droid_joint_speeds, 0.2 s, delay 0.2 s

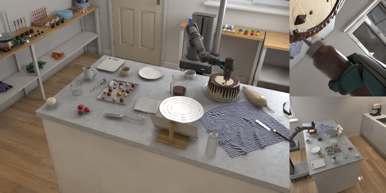R joints 7 43 40 80 -96 -44 -30, 585 362 246, 77 64 -4, -64 77 0, 23, tips 13 22 102, 17 61 103, 3 54 103. Torso joints 577. Base. Camera 2326 477 1162, -76 -32 -57, -39 92 1

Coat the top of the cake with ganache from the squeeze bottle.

[0.09, -0.07, -0.01, 0.09, 0.01, -0.08, -0.01, 0.87, -0.010, -0.061, 0.039, 0.000, 0.047, 0.021, -0.002, 0.022, 0.014, 0.000, 0.000, 0.000, 0.00]
